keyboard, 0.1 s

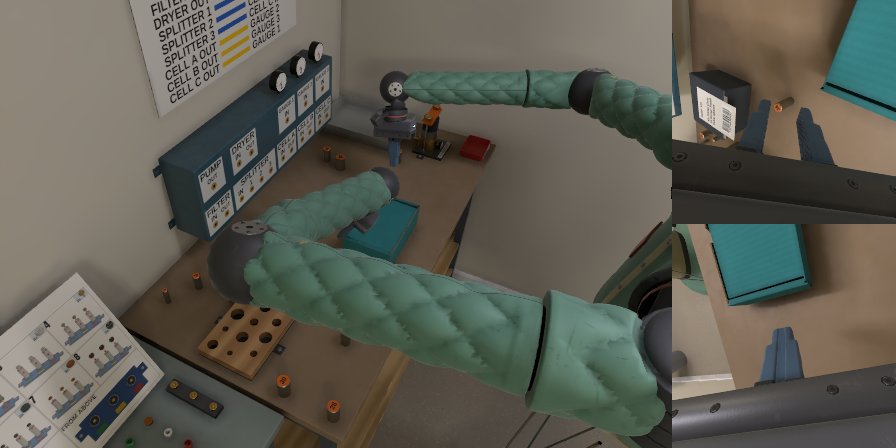R 180 885 1196, 4 93 -37, -87 21 44, 0. L 12 909 944, -47 85 23, 77 52 -37, 30. Camera 1034, 1 69 73, 100 -1 0

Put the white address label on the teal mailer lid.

L> a24 f1 s12 i2 j5
